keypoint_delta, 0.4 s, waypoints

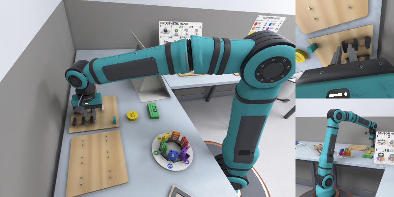R -204 527 455, 0 100 0, -97 0 -25, 21. Camera 1353, 7 65 76, 99 -10 0

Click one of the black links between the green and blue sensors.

R500511500501500499501500500
